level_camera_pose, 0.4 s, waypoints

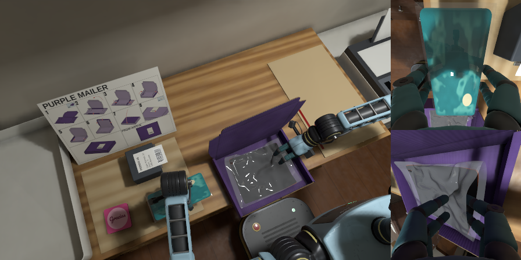R 331 968 282, -43 88 -19, 81 47 36, 23, tips 19 -20 131, 19 19 131, -19 19 131, -19 -20 131. L -59 919 128, 0 100 0, -41 0 91, 92, tips 19 53 132, 19 -55 132, -19 -55 132, -19 53 132. Base. Camera 1030, 0 93 38, 100 0 0
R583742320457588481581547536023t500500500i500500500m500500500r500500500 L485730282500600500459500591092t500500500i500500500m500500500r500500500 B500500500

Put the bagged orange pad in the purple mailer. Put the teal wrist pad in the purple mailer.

R584741321458589481581546536021t500501500 L485730282500600500460500592077t500480501i500531500m500532500r500468500 B500499500
